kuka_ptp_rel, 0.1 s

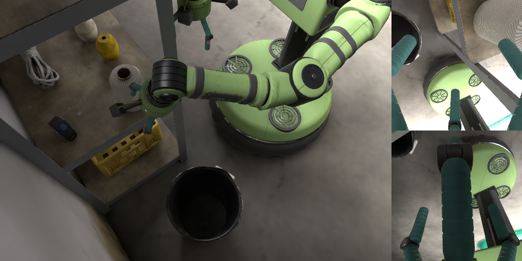R joints 100 24 -80 105 -77 100 -97, 411 -42 750, 0 0 -100, 0 -100 0, 102. L joints 87 17 -65 53 87 -90 -129, 632 72 722, 10 -37 -92, 26 -88 39, 102. Torso joints 407. Camera 759 460 1406, -25 -36 -90, -81 58 -1

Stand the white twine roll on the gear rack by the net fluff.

L: PTP_REL {A1 -0.18, A2 1.00, A3 0.33, A4 0.49, A5 0.07, A6 -0.37, A7 -0.49}
